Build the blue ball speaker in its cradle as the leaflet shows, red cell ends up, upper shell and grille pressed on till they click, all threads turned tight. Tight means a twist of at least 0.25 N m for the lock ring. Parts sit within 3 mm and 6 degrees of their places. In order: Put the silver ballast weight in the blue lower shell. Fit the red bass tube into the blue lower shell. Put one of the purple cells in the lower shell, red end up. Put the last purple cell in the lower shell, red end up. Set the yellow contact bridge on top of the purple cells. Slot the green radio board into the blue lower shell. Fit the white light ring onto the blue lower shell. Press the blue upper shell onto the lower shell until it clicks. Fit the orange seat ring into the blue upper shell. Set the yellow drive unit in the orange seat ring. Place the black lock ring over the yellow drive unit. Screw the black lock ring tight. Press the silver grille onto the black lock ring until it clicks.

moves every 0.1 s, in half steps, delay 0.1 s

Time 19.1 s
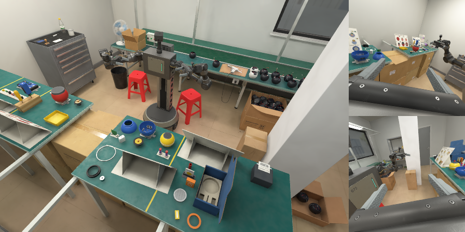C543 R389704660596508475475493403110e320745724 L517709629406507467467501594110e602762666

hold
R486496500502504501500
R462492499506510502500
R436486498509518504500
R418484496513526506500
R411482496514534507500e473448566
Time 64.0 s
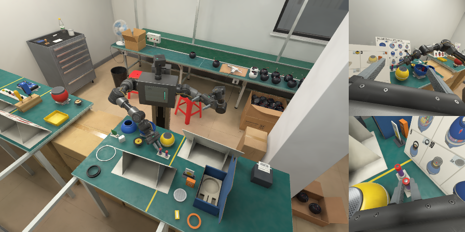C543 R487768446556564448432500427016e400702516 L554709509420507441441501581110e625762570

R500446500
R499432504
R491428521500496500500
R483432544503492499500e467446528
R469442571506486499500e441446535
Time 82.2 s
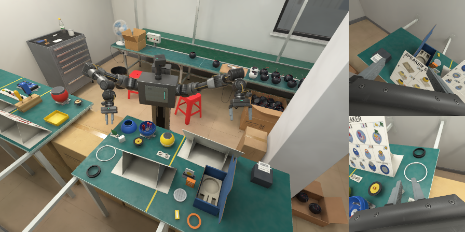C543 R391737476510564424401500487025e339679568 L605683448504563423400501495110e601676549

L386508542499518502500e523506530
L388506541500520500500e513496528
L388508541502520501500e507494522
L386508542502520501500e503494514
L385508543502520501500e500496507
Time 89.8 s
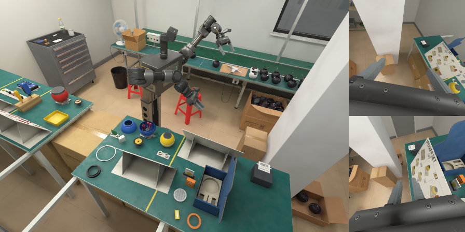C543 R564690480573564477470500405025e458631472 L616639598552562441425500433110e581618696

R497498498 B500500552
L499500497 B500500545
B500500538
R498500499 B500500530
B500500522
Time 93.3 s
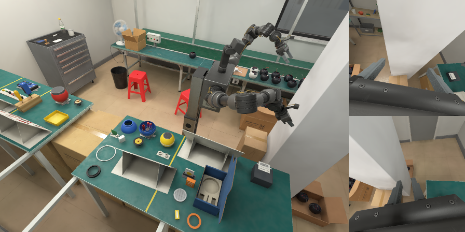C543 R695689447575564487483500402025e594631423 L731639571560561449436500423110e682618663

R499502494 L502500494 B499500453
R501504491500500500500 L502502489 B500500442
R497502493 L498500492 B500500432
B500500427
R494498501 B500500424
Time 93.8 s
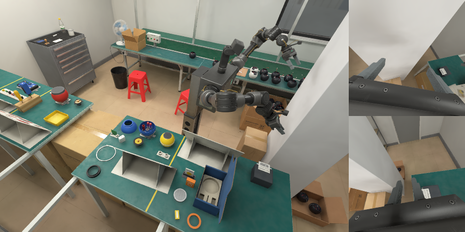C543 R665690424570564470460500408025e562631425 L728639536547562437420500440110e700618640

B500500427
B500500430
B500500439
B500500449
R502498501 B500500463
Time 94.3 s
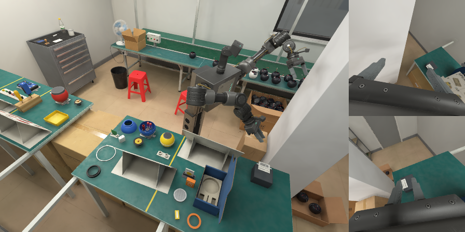C543 R633690411563564456442500418025e530631435 L718639507533562429409500458110e715618611

R503498502 B500500478
R505498503 L504500505
R507500504 L506500506
hold
hold
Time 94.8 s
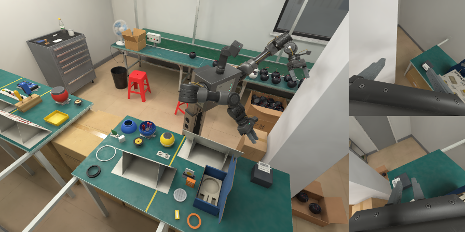C543 R628690410561564453439500421025e525631438 L717639503530562427408500462110e716618607

hold
hold
R477512494502504501500e486516493
R456526490502508504500e470534487
R426542484506512506500
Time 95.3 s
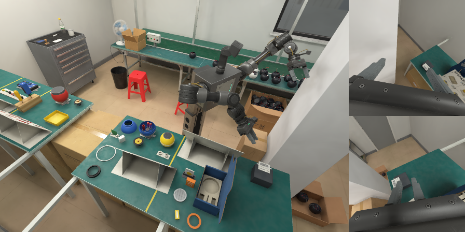C543 R624692409559565452437500422025e523634436 L717639503530562427408500462110e716618607

R408548479507514507500
R397554474508518510500e432554493
R394554472508520510505
R396554469509522511500
R397552467509522511509
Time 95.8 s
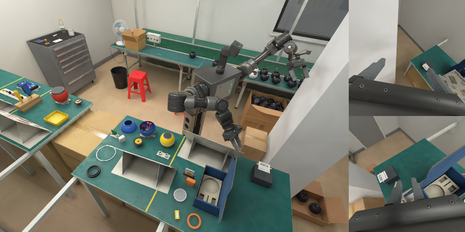C543 R600704403547572449426500432030e507647436 L716639503530562427408500462110e716618607

R397550463511522509500
R398548461511522509503
R396550454512524511500e455540513
R398550451512524511504e462536513
R403548447512524508500e465538513
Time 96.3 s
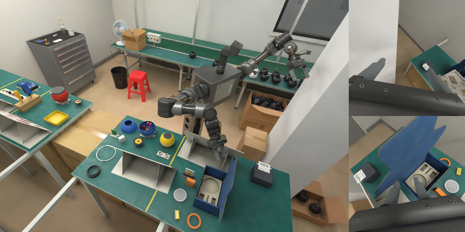C543 R575716392531580449415499447041e495658438 L716639503530562427408500462110e716618607

R407548448512524508504
R408548443512524508500
R410548440512524508503
R412550437513522506500
R416550435513522506500
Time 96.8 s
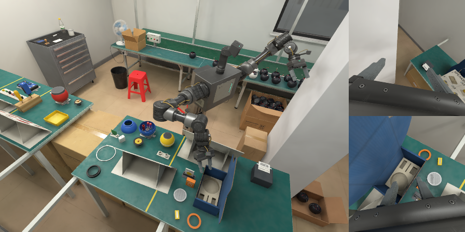C543 R553728378517587453407499464048e489667440 L716639503530562427408500462110e716618607

R420552432511522505500e508526488
R426554431509522504500e512524486
R428558431509520504500e521522480
R432560428508518503500e528518476
R437564429509518501500e536524471
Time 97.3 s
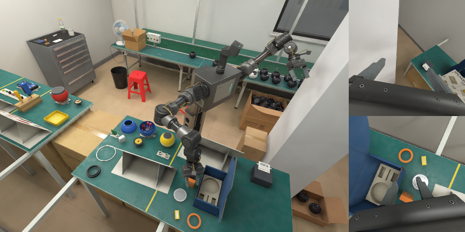C543 R535742362506592460402499481048e493672436 L716639503530562427408500462110e716618607

R441568430507516500500
R445574432507514500500
R451576433504512501500
R458576441503510499500
R467572452501508498500
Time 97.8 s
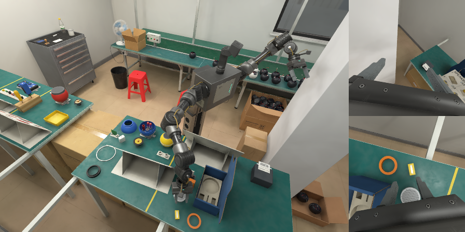C543 R521760346502594466400500492048e506679427 L716639503530562427408500462110e716618607

R479558467500504500500
R490540479
R499520490
hold
hold
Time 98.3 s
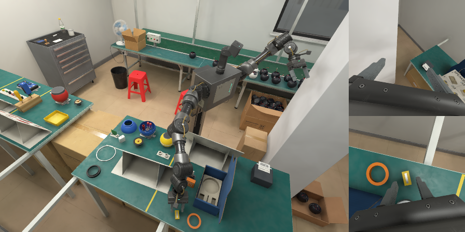C543 R518769341502594466400500494048e514685424 L716639503530562427408500462110e716618607

hold
R500500500
R501506498
R501518496
R503530492500500500496
R504538491
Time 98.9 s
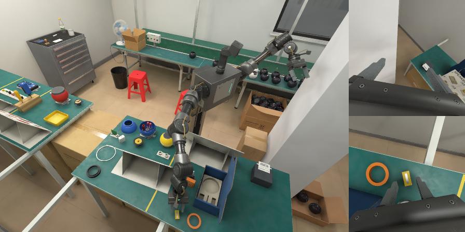C543 R518772340502594466400500494048e516687423 L716639503530562427408500462110e716618607

R503540492500500500491
R502536494
R502530494498500499497
R501522496
R499514497
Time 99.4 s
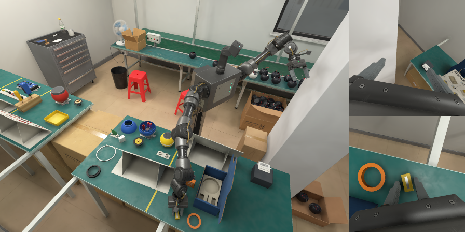C543 R519780338502594466400500494036e521694422 L716639503530562427408500462110e716618607

R500506500
hold
hold
hold
R500500500500500500464
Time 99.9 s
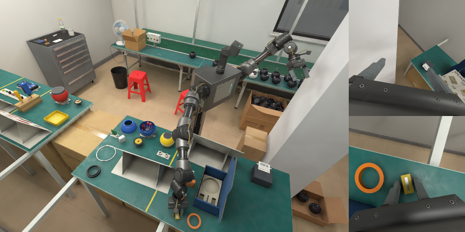C543 R519781338502594466400500494036e522695422 L716639503530562427408500462110e716618607

hold
R500500500
hold
R500496500
R500480500
R500460500
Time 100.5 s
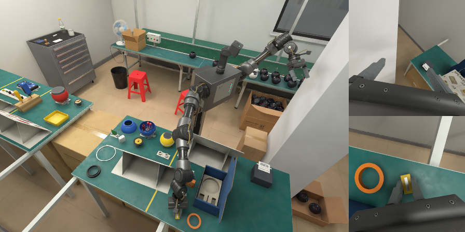C543 R519781338502594466400500494023e521694422 L716639503530562427408500462110e716618607

R501438503
R506426509
R522418524497496498500
R540416541493494496500
R552412552490492493500
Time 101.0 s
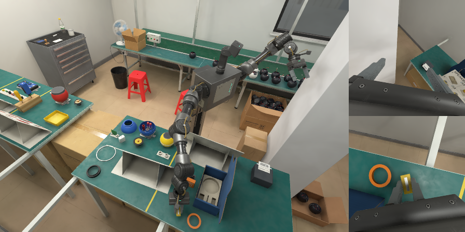C543 R522765341503593464400501493023e509681426 L717639503530562427408500462110e716618607

R555412554488490492500e420460545
R558412553487486494500
R561416553487486494500
R562416551487484494500
R562416551487484494500
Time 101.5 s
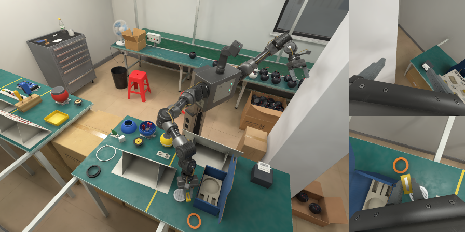C543 R537742355513588454402505482023e492675436 L716639503530562427408500462110e716618607

R565416550486482493500
R567418552486482493500
R569418551486482493500
R572418550484482494500
R573422549486480496500
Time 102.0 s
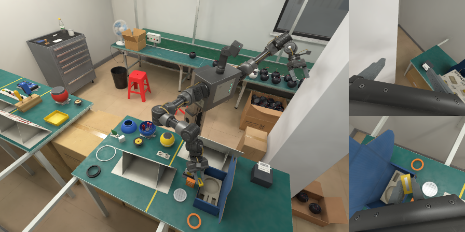C543 R551723366523581446405506468023e487674440 L716639503530562427408500462110e716618607

R576424548486480496500
R580426549487480494500e512468496
R583428548487482494500
R585432549486482496500
R588436549486482496500
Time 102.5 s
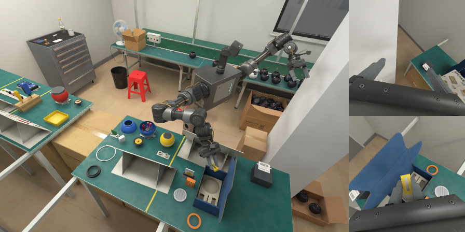C543 R569705378535573442412505453023e491666439 L716639503530562427408500462110e716618607

R592442547488482497500
R593448545489484498500
R591456544489486498500e553448482
R583466538491490499500
R562476529493492500500
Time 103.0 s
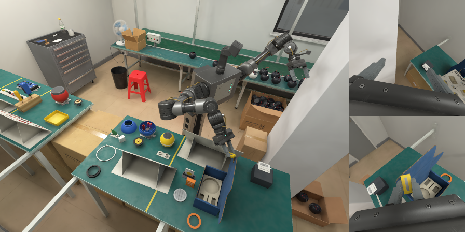C543 R591692389545566440419502442023e502655435 L716639503530562427408500462110e716618607

R538484518
R518492509
hold
hold
hold
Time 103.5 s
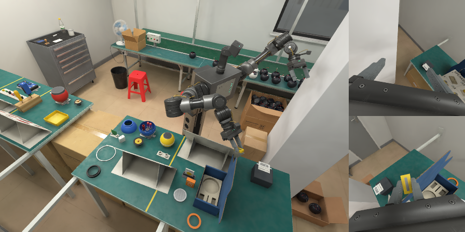C543 R598689393546565439420500440023e507652433 L716639503530562427408500462110e716618607

hold
B500500498
B500500491
B500500482
B500500471
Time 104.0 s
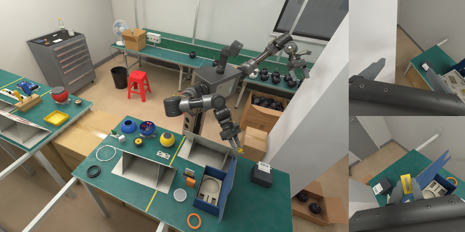C543 R593689393544565438418500442023e503652435 L715639499527562426406500465110e717618604

R494500498 B500500462
L497500498 B500500453
R496500499 L497500498 B500500446
B500500439
L498498499 B500500433
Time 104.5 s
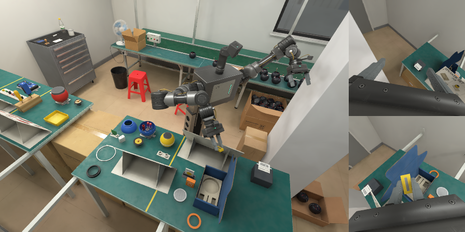C543 R563689394533565431410500457023e481652453 L701639479515562423402500481110e722618580

B500500427
R497500501 B500500422
L497500501 B500500418
B500500416
B500500416
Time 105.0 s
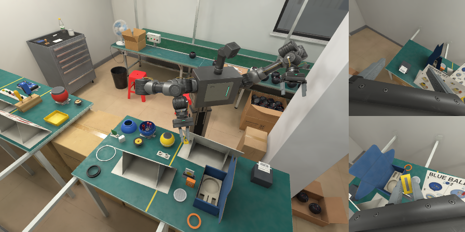C543 R515690408512565425401500484023e453652487 L672639450492562422400500510110e720618542

B500500416
B500500418
B500500420
B500500423
B500500428
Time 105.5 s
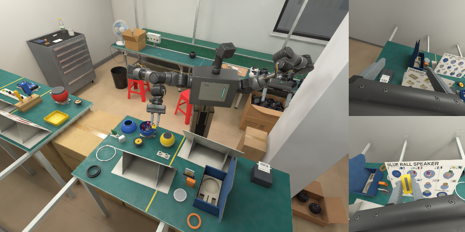C543 R472690437490565424401500514023e436652531 L634639431470562427408500538110e707617504

B500500435
B500500441
B500500449
R503498499 L504500501 B500500457
R504498498 B500500465
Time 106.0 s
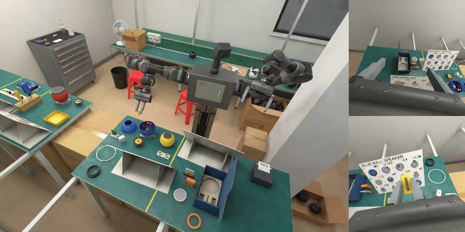C543 R446689466474565428406500535023e432652563 L603639424455562436418500558110e692617481

B500500475
L503500499 B500500485
R504500498 L506500499
hold
hold
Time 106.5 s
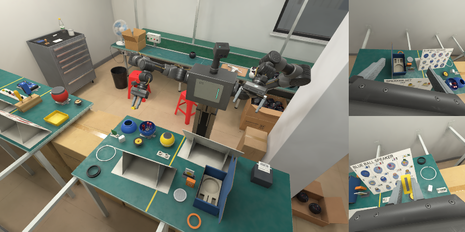C543 R443689471471565430408500538023e432652570 L598639424452562438421500561110e688618476

hold
hold
hold
R503516509502508497500e503492495
R509534518503516492500e509480494
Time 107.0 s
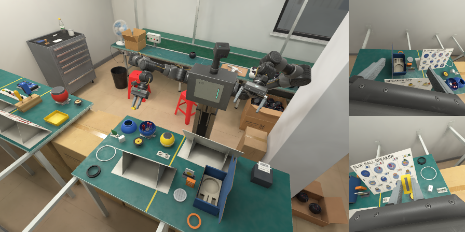C543 R443690471470565430408501540023e432652570 L598639424452562437420500561110e688618476

R514552526504528491500e516464484
R516560530506534487500e524450471
R515560532508538488500e529444457
R512556529509538487500e534444448
R510552528508540488500e538446443
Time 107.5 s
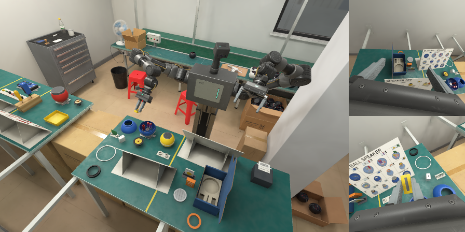C543 R447705478458572445425507566023e438641562 L598639424452562437420500561110e688618476

R510550528508540488500e537458438
R512548529508540488500e538464436
R513548528508540488500e541464436
R513548528506540487500e540470440
R511546527506540487500
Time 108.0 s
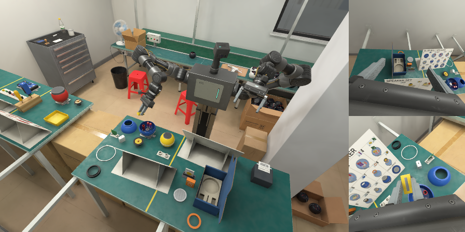C543 R450717485450579464452509587023e447632548 L598639424452562437420500561110e688618476

R510546528506540487500
R511546527506540487500
R511546527506540487500
R514546526503540488500
R514546526503540488500
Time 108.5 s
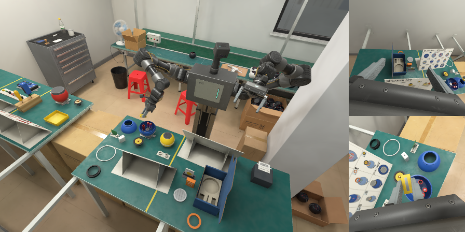C543 R452728492450585485484509598023e451633536 L598639424452562437420500561110e688618476

R516548527504540486500
R516548527504540486500
R516550527504538486500e498524477
R516554530504538486500e494526479
R517556528503538485500
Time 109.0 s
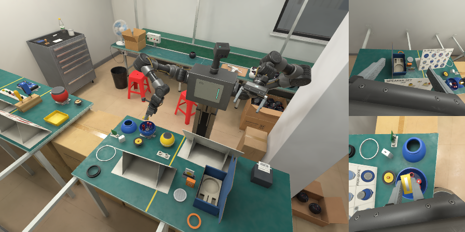C543 R456741498459591503518505598023e451639529 L598639424452562437420500561110e688618476

R519556529502536487500
R518556527503532488500
R514544522504524491500
R510532514503516492500
R506516506501508496500
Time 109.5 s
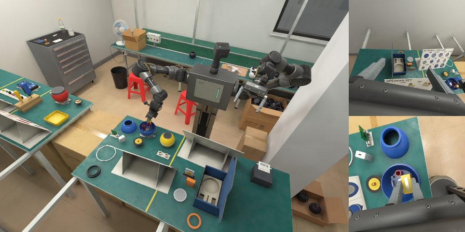C543 R459751503468594513538500592023e448648527 L598639424452562438420500561110e688618476

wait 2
R500498500
hold
R500502500
R500506500
R500508500500498500500
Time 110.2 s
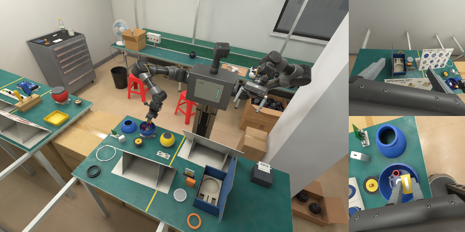C543 R460752503469594513540500592023e448649526 L598639424452562437420500561110e688618476

R501508498
R503508499
R502508501
R500510500
R500514500
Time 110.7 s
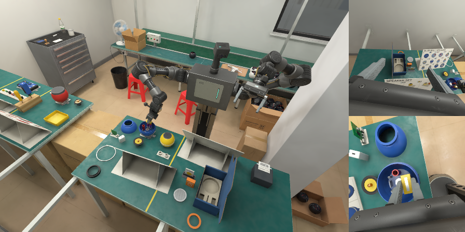C543 R460754503469594513539500592023e448650525 L598639424452562437420500561110e688618476

R500514500
R500510500
R500506500
hold
hold
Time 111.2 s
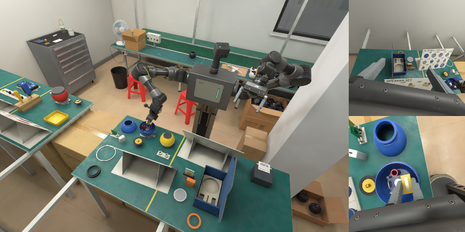C543 R460757503469594513539500592023e448652524 L598639424452562437420500561110e688618476

hold
hold
R500500500500500500510
R500500500500500500508
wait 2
R499498502
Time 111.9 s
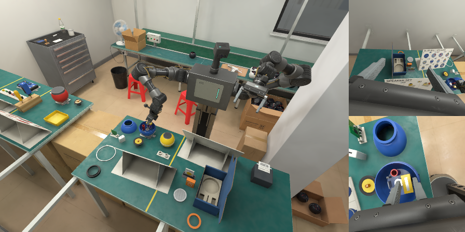C543 R460757503469594513539500592031e448652524 L598639424452562437420500561110e688618476

R499484502
R497468501
R482456498499494502500e499464526
R465456496498486503500
R442474493497476505500
R426494492498466506511
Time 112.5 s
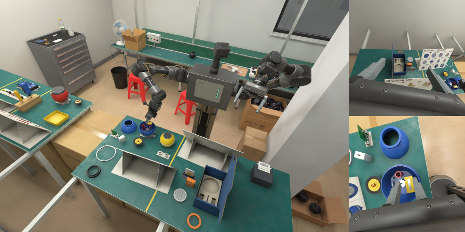C543 R455749503467594510533501594031e446646531 L599639424452562437420500561110e688618476

R420508490497462508500
R426510489497460508519
R435508490497460508500
R441506492497460508512e464532560
R442504493497460508500e463540567
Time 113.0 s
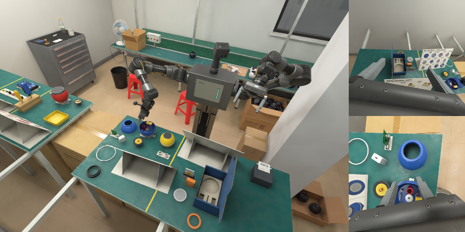C543 R438750500460592497502504600056e438652544 L598639424452562438421500561110e688618476

R443506491497460508508e462546571
R443506491497460508500e466548573
R446506491497460505507e470552574
R449504490497460505500e473552580
R449502490496460507504e479554575
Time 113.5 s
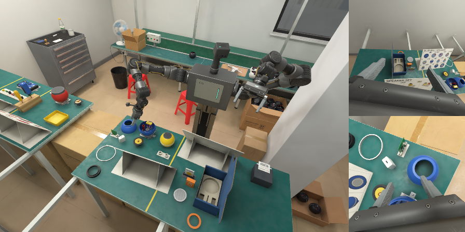C543 R424751498460590481468505595072e430663562 L598639424452562438421500561110e688618476

R451502491497460508500e483552575
R449502490497460508500e488550572
R448502487496460507500e493544565
R448504487496460507500e496542557
R448506484496458507500
